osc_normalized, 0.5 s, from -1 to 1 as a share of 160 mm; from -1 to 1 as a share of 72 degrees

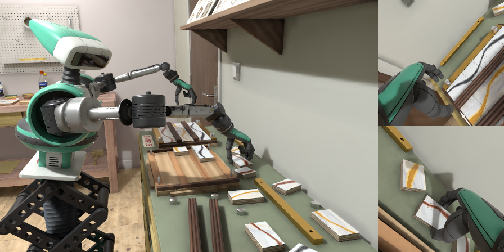R 672 -144 38, 2 -11 -99, 99 14 0, 53, tips 15 13 124, 24 82 126, 6 81 125, -10 40 66, -21 39 60. L 571 407 169, 0 0 -100, -95 30 0, 64, tips 15 -7 124, 24 -87 126, 6 -86 125, -10 -40 66, -21 -39 60. Base. Camera 257 -1189 463, 20 95 -25, 98 -21 -2

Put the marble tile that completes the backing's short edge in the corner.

[-0.021, 0.011, 0.197, 0.000, 0.000, 0.000, 0.27, 0.008, 0.115, -0.018, -0.006, -0.054, -0.006, -0.003, -0.053, -0.012, 0.001, 0.001, -0.033, 0.004, 0.006, -0.020, 0.000, 0.000, 0.000, 0.000, 0.000, 0.000, -0.34, 0.000, 0.000, 0.000, 0.000, 0.000, 0.000, 0.000, 0.000, 0.000, 0.000, 0.000, 0.000, 0.000, 0.000, 0.000, 0.000, 0.000, 0.000]
